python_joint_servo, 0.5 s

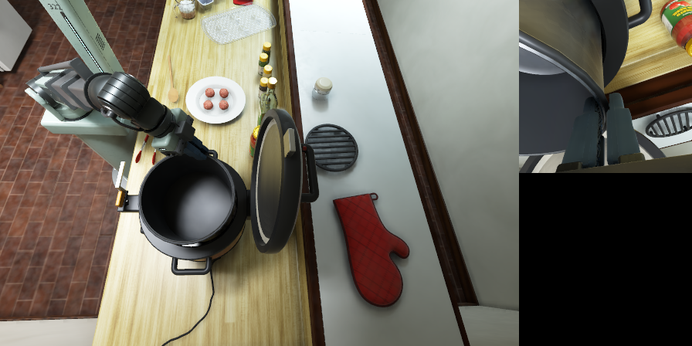R joints -53 123 160 160 15 -97 -20, 478 654 135, 5 49 -87, -98 20 5, 10. Camera 765 759 680, -39 8 -92, 2 100 8
arm.servo_j([-0.920, 2.148, 0.160, 0.160, 0.261, -1.690, -0.346])
arm.gripper.move(0.010)

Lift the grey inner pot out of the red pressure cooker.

arm.servo_j([-0.856, 2.184, 0.182, 0.182, 0.415, -1.769, -0.297])
arm.gripper.move(0.000)
